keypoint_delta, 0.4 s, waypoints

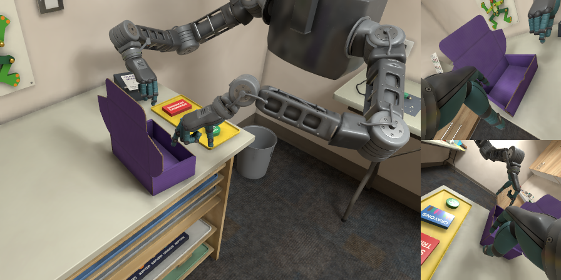R -156 638 1018, 7 99 -12, 60 -14 -79, 20, tips 14 22 125, 15 72 125, 6 44 74, -10 40 66. L -3 625 784, -9 100 5, 99 8 15, 62, tips 16 6 125, 15 -100 125, 6 -43 74, -10 -40 66. Base. Camera 1577, 5 61 79, 100 -8 0

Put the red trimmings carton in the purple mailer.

R522509531498500503495504512t500500500i500500500m500500500r500500500 L543496470514499472503503511t500500500i500500500m500500499r500500500 B500500500
